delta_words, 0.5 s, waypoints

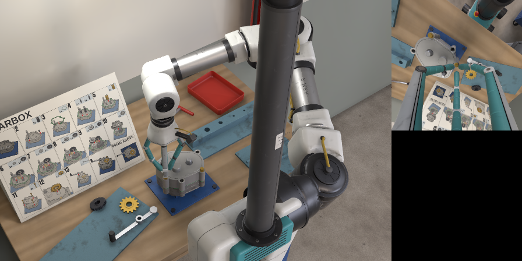R -76 1196 947, 0 100 0, -81 0 -58, 13, tips 0 -14 199, 10 6 199, -11 6 199. Base. Camera 1342, 1 74 68, 100 -1 0

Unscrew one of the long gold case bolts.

R right 1 down 12 cw 2 open 3t500500501i502501501m498501501 B500500500
